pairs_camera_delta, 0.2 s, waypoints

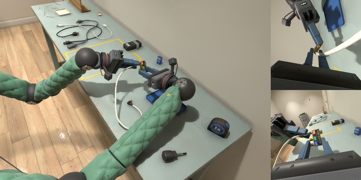R 43 -85 831, -65 -40 65, 76 -34 55, 37. L -2 -111 818, 91 5 41, -39 42 82, 17. Camera 631, 4 -72 -69

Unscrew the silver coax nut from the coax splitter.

R: position x=+0 y=-1 z=+0 rotation rx=+0.1 ry=-0.1 rz=+0.0 grip=-37 | L: position x=+1 y=-2 z=-1 rotation rx=+21.1 ry=-10.0 rz=+16.2
